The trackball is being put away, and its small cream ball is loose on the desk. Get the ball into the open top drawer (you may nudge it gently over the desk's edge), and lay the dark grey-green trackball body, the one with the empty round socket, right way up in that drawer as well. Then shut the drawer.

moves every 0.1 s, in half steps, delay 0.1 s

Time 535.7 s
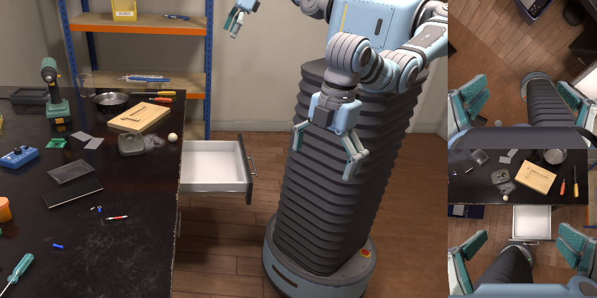C531 R506560545461592494492503600120e538501608 L554593393500600500434500575120e597553431

hold
R496506498498500501500
R489516490496500505490
R477536481490500511500
R459558471486498516488
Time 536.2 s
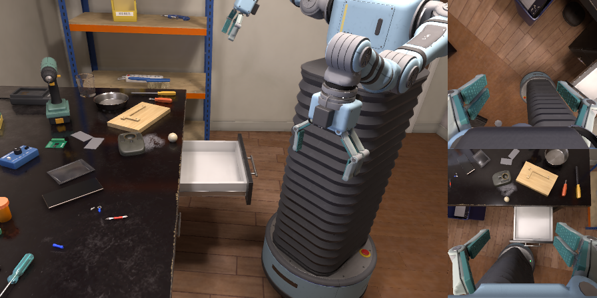C531 R504562544459591492492505600110e536503608 L554593393500600500434500575120e597553430

R449574463483498518500e445680494 L500500500
R447582460484498519490e465698482
R449584459487498517500
R451584460491498512490
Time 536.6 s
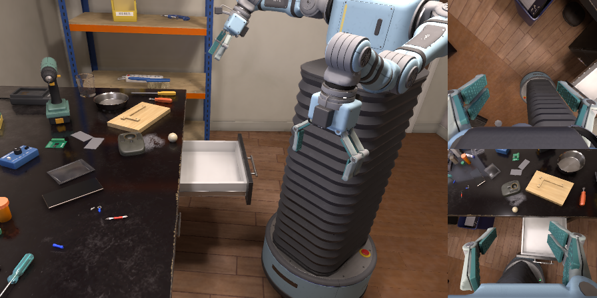C531 R493579536449584480488516598094e526537607 L553593393500600500434500575120e597554430

R451586460495498508500
R449588459500498504490
R450586461504496500500
R450586461507494496490
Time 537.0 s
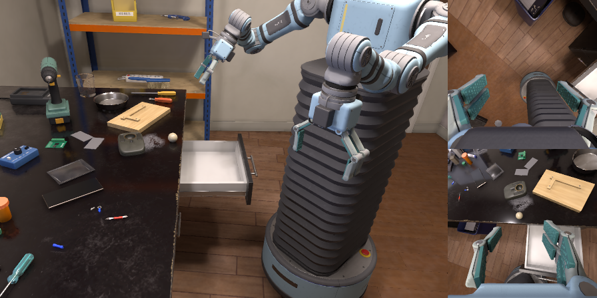C531 R482597527448582477485518597077e531575592 L554593393500600500434500575120e597554430

R449588459512492493500
R449588459516492488491
R452584461519492486500
R457576465521490485497
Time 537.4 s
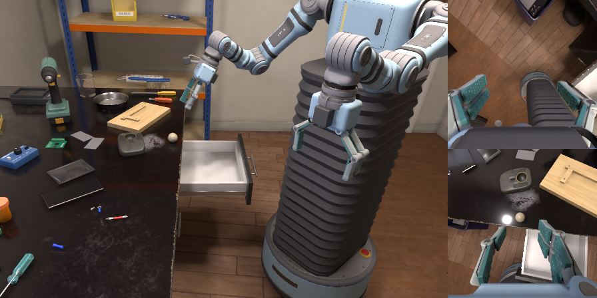C531 R469619518459590484479508598060e534590565 L554593393500600500434500575120e597554431

R466560472519492486500
R481538481513494490500
R491518489507496496500
R496506498
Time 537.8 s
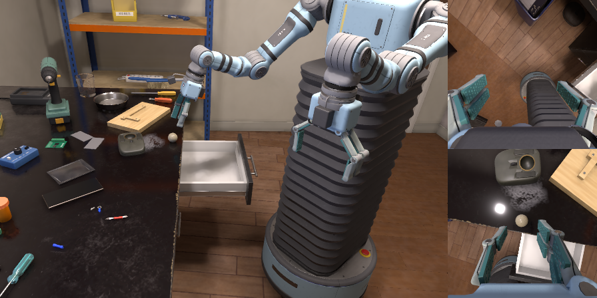C531 R464629513468594491475501597058e531588552 L554593393500600500434500575120e597554431

R498500501
hold
hold
R497506499
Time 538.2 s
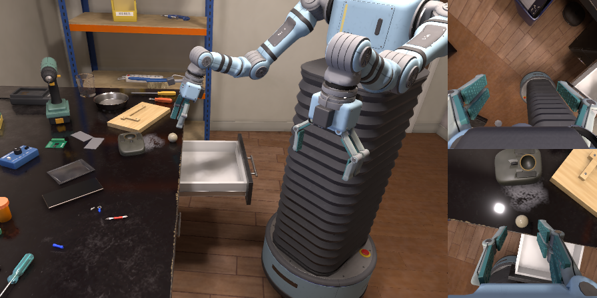C531 R464629513467594491475500597058e531588551 L554593393500600500434500575120e597553430

R496514498
R491528496
R485544495
R484548493
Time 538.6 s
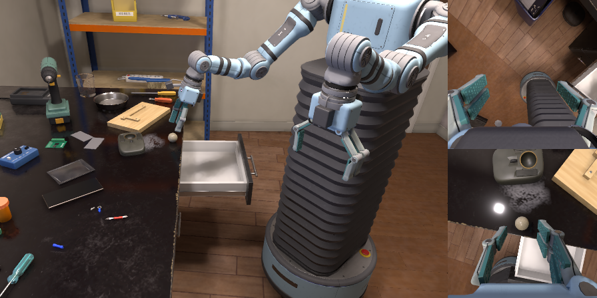C531 R462634513468594491475500597058e531588550 L554593393500600500434500575120e597553430

R485544495
R487536498
R491524496
R496514498
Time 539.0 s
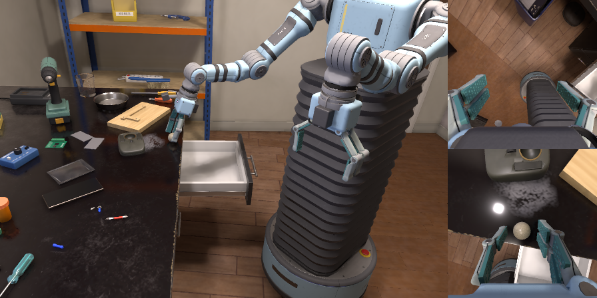C531 R459643512468594491475500597058e530586546 L554593393500600500434500575120e597553430

hold
hold
R500500500500500500466
hold
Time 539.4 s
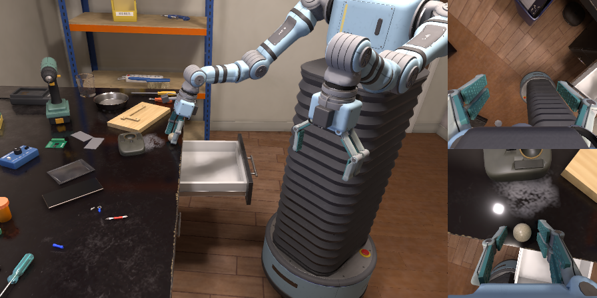C531 R459644512467594491475500597057e530586545 L554593393500600500434500575120e597553430

hold
hold
hold
hold
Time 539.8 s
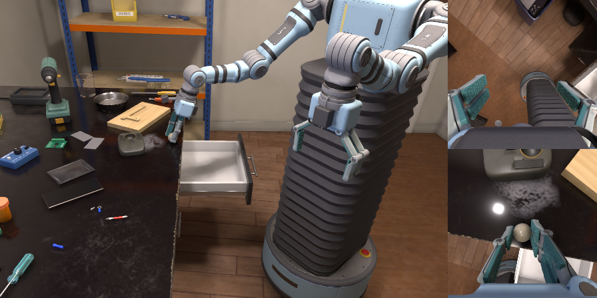C531 R459644512468594491475500597032e530586545 L554593393500600500434500575120e597553430

R500486500501502502500
R501472502501504502500
R509456515502506503500
R519448535502510503500
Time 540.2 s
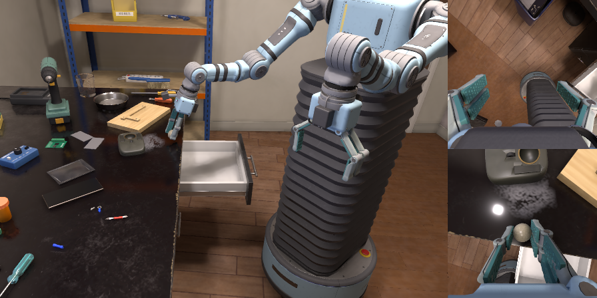C531 R459640512466594492477499597032e530586546 L554593393500600500434500575120e597553430

R534468559502512503500
R549500578502512503500
R556522586502512503500
R558536582503510501500
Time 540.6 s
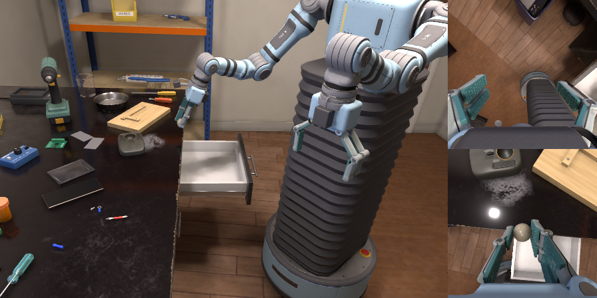C531 R469636528461592497486497599032e538593565 L554593393500600500434500575120e597553430

R559552565501510497500
R558568548500508496500 L500500500
R556582533500506496500
R552586519499504494500
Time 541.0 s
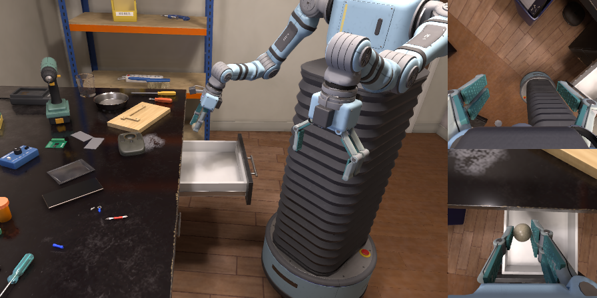C531 R481650538462593499492498600032e549597578 L554593393500600500434500575120e597553430

R549584510497504495500
R542574507497504495500
R531554504
R521534503
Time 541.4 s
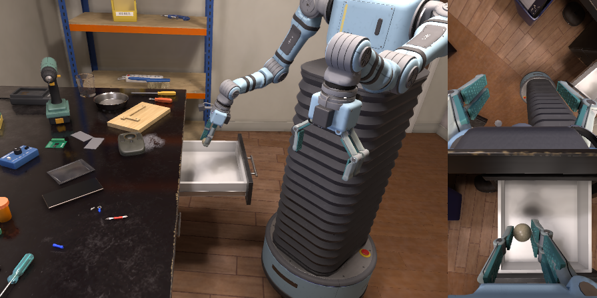C531 R489665540466594498494500600032e555600577 L554593393500600500434500575120e597553431

R511514503499500498500
hold
hold
hold
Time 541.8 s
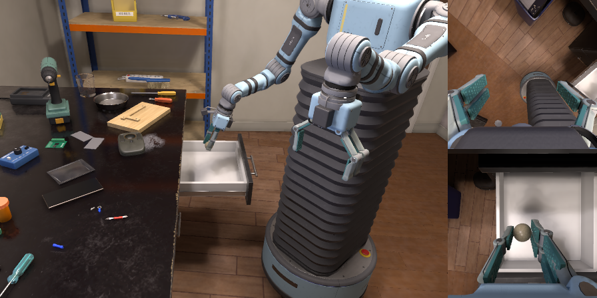C531 R491668541466594498494500600032e558600577 L554593393500600500434500575120e597553431

R500502500 L500502500
R500512500e502512499 L500512500e500512500
R500522500e500526500 L500524500e500524500
R500534500e500538500 L500536500e500538500
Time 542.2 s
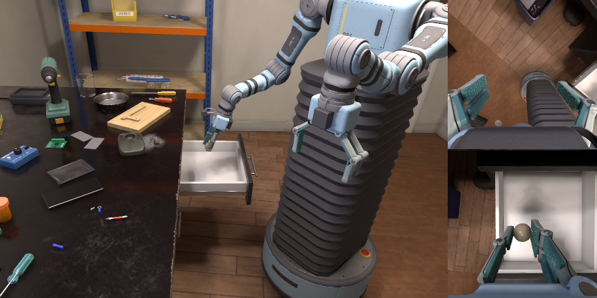C531 R491671541466594498494500600032e558603577 L554596393500600500434500575120e597556431

R499544498e501542497 L500542500e500542500
R499552498e501544494 L500552500e501548502
R500546500e501544497 L500548500e500546500
R501540502e501542502 L502540499e500542500
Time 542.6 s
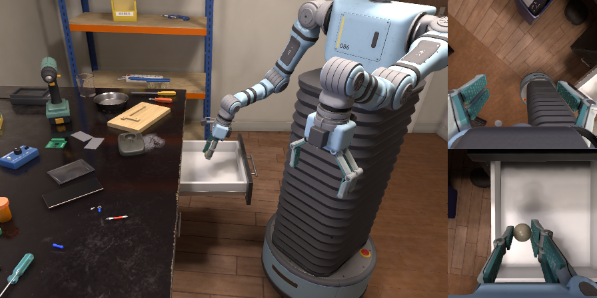C531 R491680540466594498494500600032e557610576 L554605393500600500434500575120e597563431

R500538500e501540502 L502536499e500540500
R500538500e500540500 L500538500e500540500
R500540500e502542499 L500542500e500542500
R500540500e502542499 L500540500e500540500
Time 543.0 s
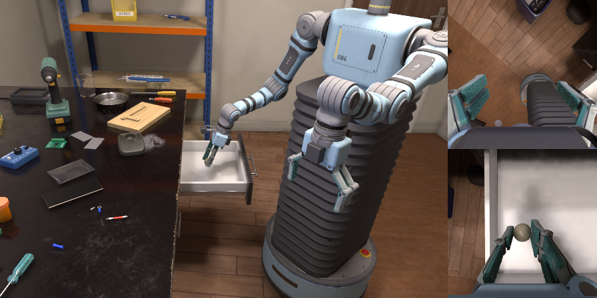C531 R491689540466594498494500600032e557619576 L554614393500600500434500575120e597573431

R500540500e502540499 L500538500e500540500
R502540499e503542501 L500538500e500540500
R502540499e501542502 L500540500e500542500
R501542502e500542500 L500542500e500544500
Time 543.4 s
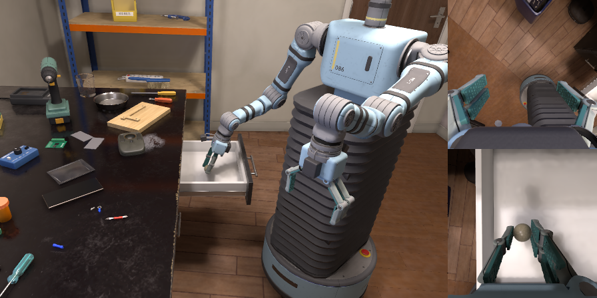C531 R491699540466594498494500600032e558630576 L554624393500600500434500575120e597584431

R500540500e500542500 L500542500e500542500
R500538500e500542500 L500540500e500540500
R500534500e499540503 L500532500e499538498
R500524500e499534506 L501522502e499530498
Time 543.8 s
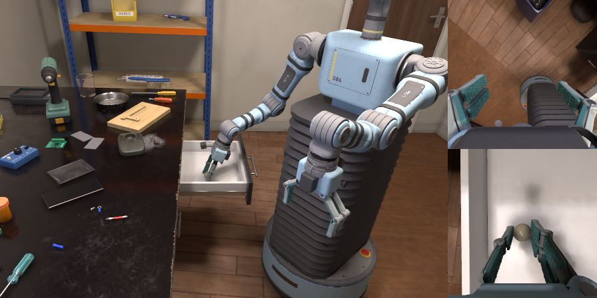C531 R491707540466594498494500600032e558637576 L554632393500600500434500575120e597590431

R500508500e499516503 L501510502
hold
hold
R500502500
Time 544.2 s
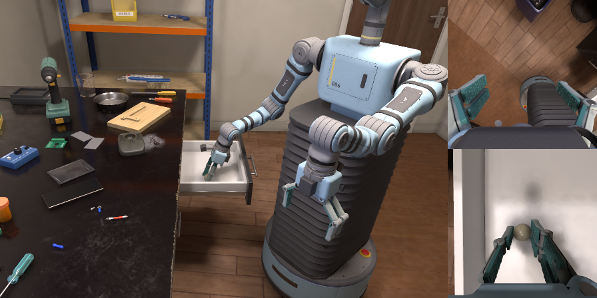C531 R491709540466594498494500600032e557641577 L554633393500600500434500575120e597594431

hold
R500502500500500500522
hold
hold
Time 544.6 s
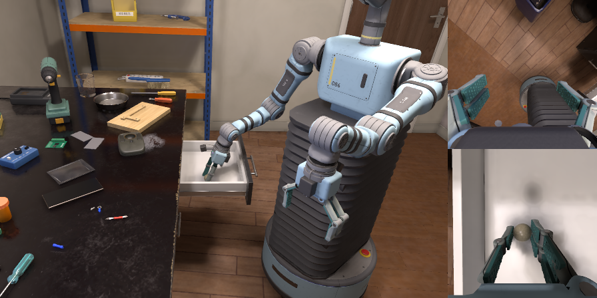C531 R491709540466594498494500600036e557641577 L554633393500600500434500575120e597594431

hold
R500498500
R500488500
R500476500
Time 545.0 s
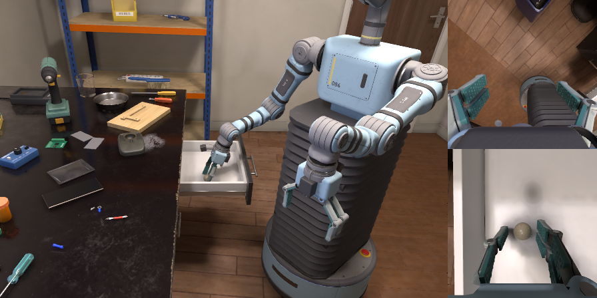C531 R491708540466594498494500600055e557641577 L554634393500600500434500575120e597594431

R497450499499500503500
R495424496500500504497
R489406493501500506497
R481398488500500507500
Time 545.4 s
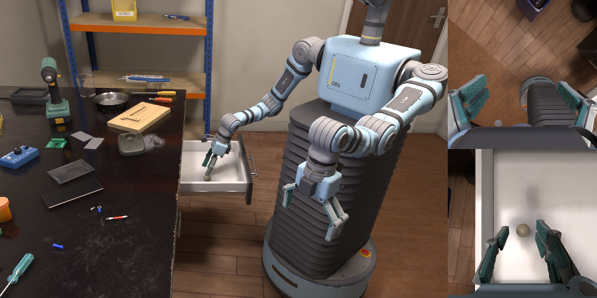C531 R490695540464593498494500600052e556639581 L554634393500600500434500575120e597594431

R476394484499500510500
R478394483500500512500
R478396483500500512500
R476394484500498512497
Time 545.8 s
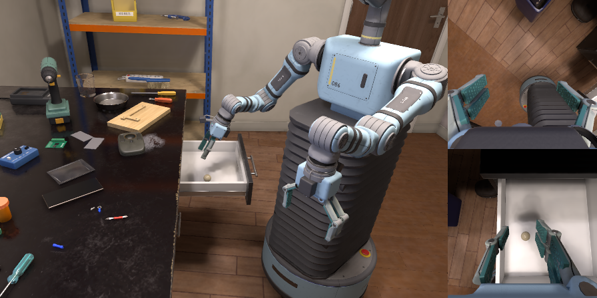C531 R486672537456590498494500600052e549635583 L554634393500600500434500575120e597594431

R472398485500498512500
R465396482500500512500
R453402477498500513500
R441410473498500513496
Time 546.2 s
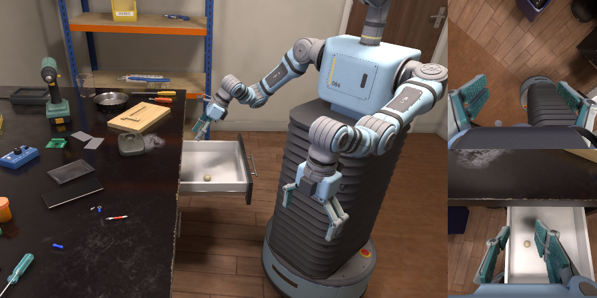C531 R479650533449586497493500600049e538630580 L554634393500600500434500575120e597594431

R429424469500500514500
R417436465500500514500
R410454464500500512500
R402466464500500512497
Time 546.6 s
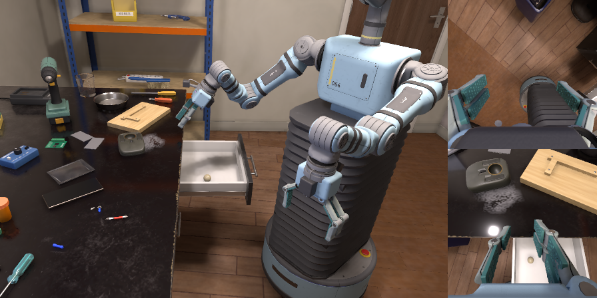C531 R463635526442581497493500600045e528625567 L554634393500600500434500575120e597595431

R400478463498500513500
R397488463498500513500
R402492464498500513500
R411492466498500513500
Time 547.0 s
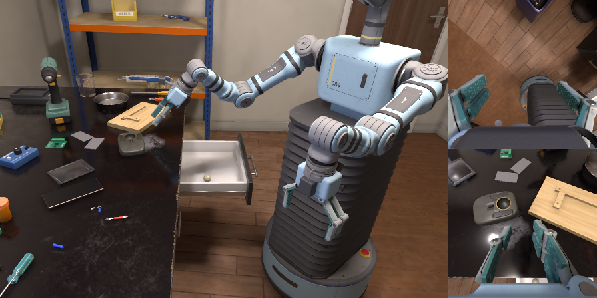C531 R441632519438578497494499600042e521618551 L554634393500600500434500575120e597595431

R431494472
R459496483498498508500
R478496490
hold
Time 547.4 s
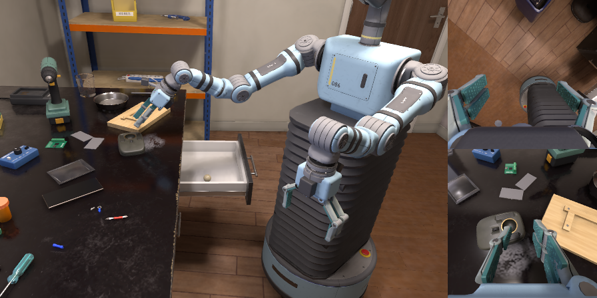C531 R428631514435576496493500600042e517608542 L554634393500600500434500575120e597595431

hold
hold
R492506498
R483514496500498500500
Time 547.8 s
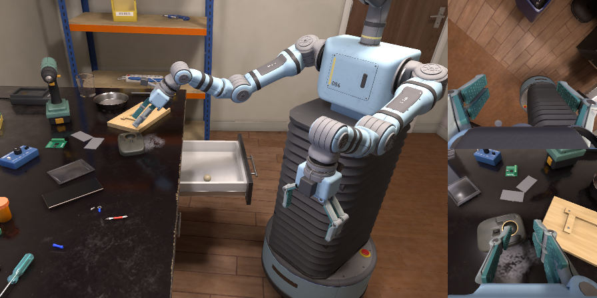C531 R428631514434575496493500600042e517608541 L554634393500600500434500575120e597594431

R474526495500496500500
R468536494499494503500
R478538495
R491534496
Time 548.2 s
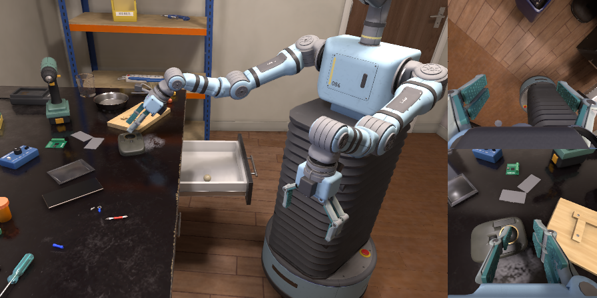C531 R422637513434574494490500600042e515604539 L554634393500600500434500575120e597595431

R497528499
R500522500500498500500
R502512499
hold
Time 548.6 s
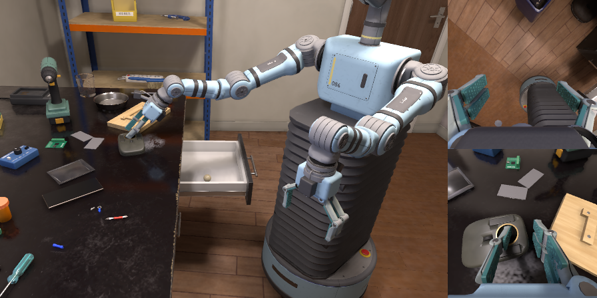C531 R421643512433574493489500599042e515604539 L554634393500600500434500575120e597595431

hold
R501500502500500500472
hold
R500500500
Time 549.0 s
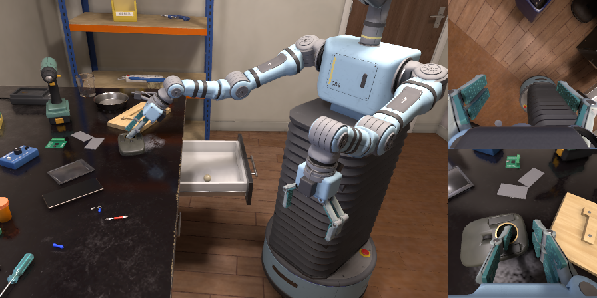C531 R421643512433574493489500599034e515604539 L554634393500600500434500575120e597594431

hold
hold
R500500500
hold
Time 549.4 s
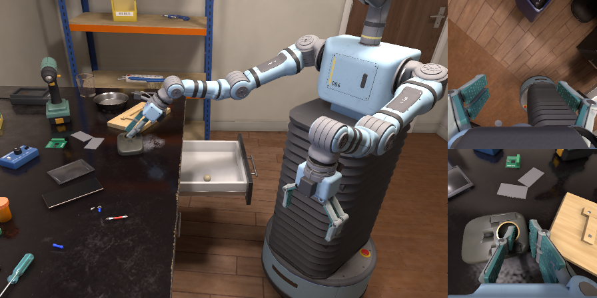C531 R421643512434574493489500599027e515604539 L554634393500600500434500575120e597594431

hold
R500488500
R503472501
R512448509500502500500
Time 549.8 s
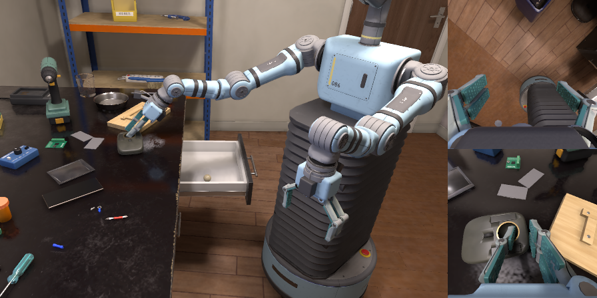C531 R421642512434574493489500599027e515604539 L554634393500600500434500575120e597594431

R529434520500506500500
R554452537500510500500 L502498499
R577480551500512500500
R586498559500514500500
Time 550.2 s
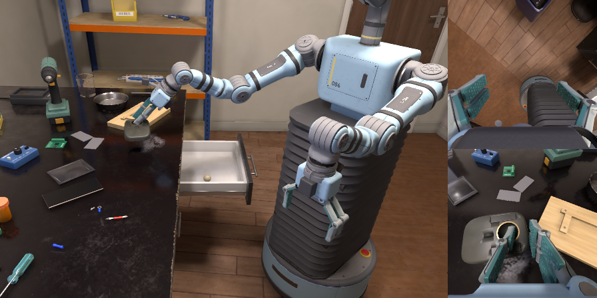C531 R430631518432574496494500600027e517610544 L554634393500600500434500575120e597594430

R589506560499514498500
R589506560500514496500
R586506559500514496500
R589506560501516497500
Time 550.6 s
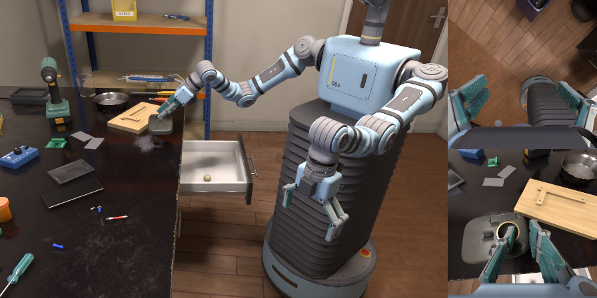C531 R450631531432573502504501600027e524622562 L554634393500600500434500575120e597594430

R589506560502516496500
R587506561500516496500
R586510562500516496500
R587520564501516497500
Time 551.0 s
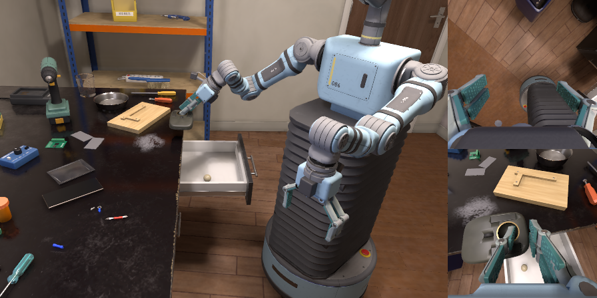C531 R469633543432573509514502599027e530622582 L554634393500600500434500575120e597594430

R581530565502516496500
R571544564501516494500
R562560562500516496500 L500500500
R551574560500516496500
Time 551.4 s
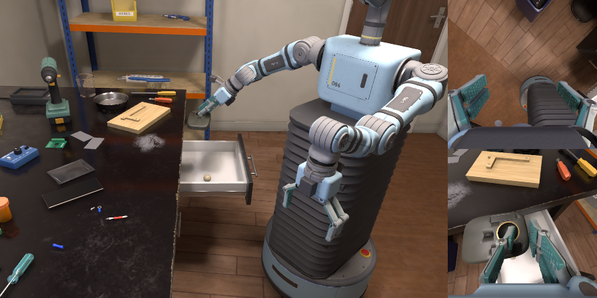C531 R487642559434573517526501596027e537606607 L554634393500600500434500575120e597594430

R539582556500514496500
R526590550501514497500
R519594545501512497500
R513596544502510499500
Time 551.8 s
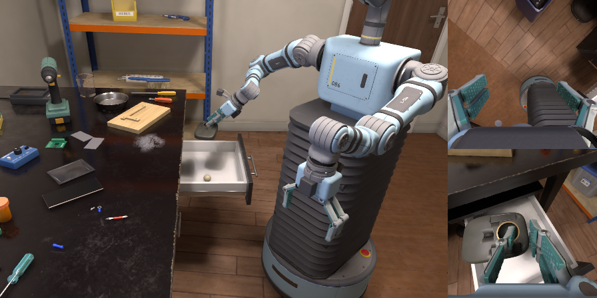C531 R492659568437574523535501594027e544607612 L554634393500600500434500575120e597594430

R509598541500510500500
R508600540500510500500
R510594539499508498500
R511590536499508498500
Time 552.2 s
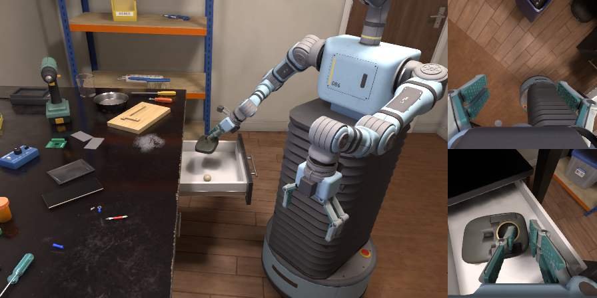C531 R494681578439574529542500591027e560621610 L554634393500600500434500575120e597594430

R508582532498508501500
R507556522498506501500
R504536514
R500514504
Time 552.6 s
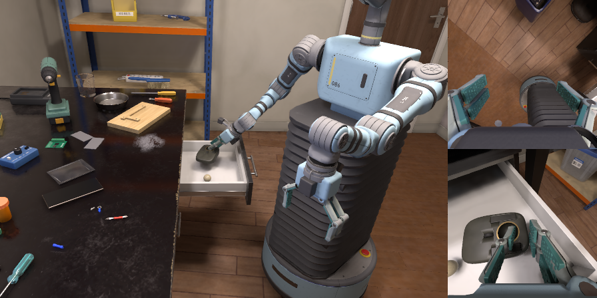C531 R495696584441574532547500588027e568629605 L554634393500600500434500575120e597594430

R501504502
hold
hold
hold
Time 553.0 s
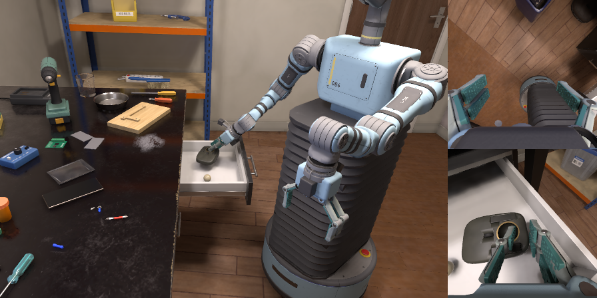C531 R495698585441574531547500588027e569629604 L554634393500600500434500575120e597594430

hold
R500510500
R498522501
R498536501
